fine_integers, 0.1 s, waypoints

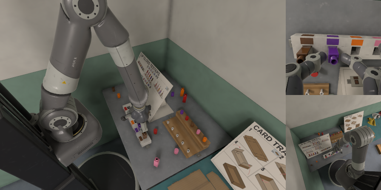R 362 -106 78, 2 7 -100, 33 94 7, 28, tips 0 -27 176, 30 100 174, 0 25 179, -30 103 173. Base. Camera 47 -483 831, 47 51 -72, 71 -70 -3
36242,-10608,7762,5267,30844,1095,2803,0,-2658,17609,3034,9987,17427,0,2476,17858,-3034,10266,17322,0,0,0

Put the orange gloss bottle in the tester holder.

36236,-10630,7803,5079,30917,960,3120,0,-2855,17602,3034,11909,16104,0,2678,17856,-3034,11627,16404,18,0,4
